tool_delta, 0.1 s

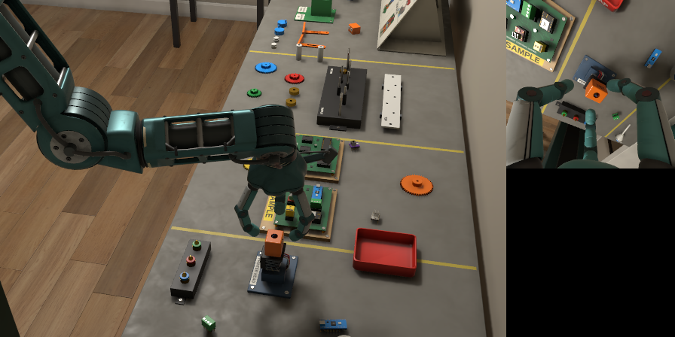R 36 725 801, 0 100 0, -18 0 -98, 60, tips 0 -39 153, 33 19 153, -33 19 153. Base. Camera 839, 0 61 80, 100 0 0

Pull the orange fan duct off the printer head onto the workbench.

R500500507500500501489t500507500i493496500m507496500 B500500500
